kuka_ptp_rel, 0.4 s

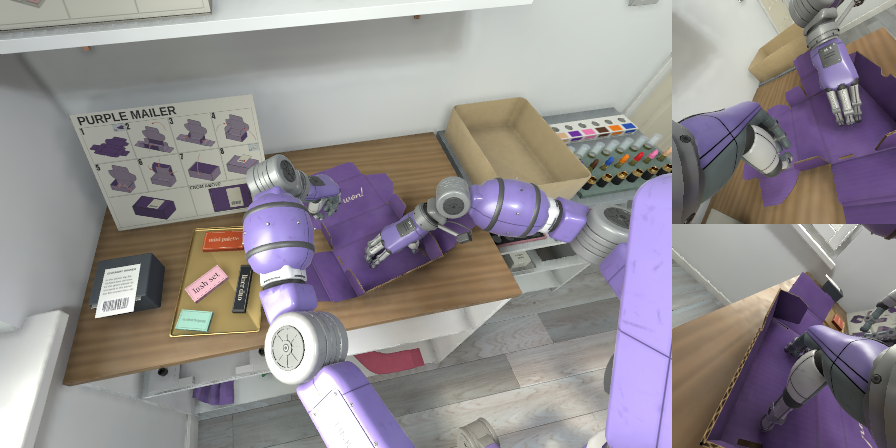R joints 109 33 -81 85 96 -57 -40, 568 -30 817, 9 -2 -100, 11 99 -1, 96, tips 15 -12 123, 21 106 124, 4 108 125, -12 107 122. L joints 115 16 -51 38 86 -82 -59, 692 104 916, 4 0 -100, -28 96 -1, 8, tips 16 -39 121, 21 -60 123, 4 -63 124, -12 -67 122. Torso joints 320. Base. Camera 253 271 1548, 52 -24 -82, -41 -91 0

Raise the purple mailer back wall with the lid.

R: PTP_REL {A1 -0.02, A2 0.03, A3 0.01, A4 -0.02, A5 0.03, A6 0.00, A7 -0.06}
R: SET_middle({middle_x -0.6, middle_y -0.9, middle_z 0.2})
L: PTP_REL {A1 -3.81, A2 -0.37, A3 0.43, A4 -0.69, A5 -0.96, A6 3.02, A7 -2.53}
L: GRIP(22.5)
L: SET_thumb({thumb_x -0.5, thumb_y 1.0, thumb_z 0.0})
L: SET_index({index_x 0.0, index_y 0.5, index_z 0.3})
L: SET_middle({middle_x 0.0, middle_y -1.4, middle_z -0.2})
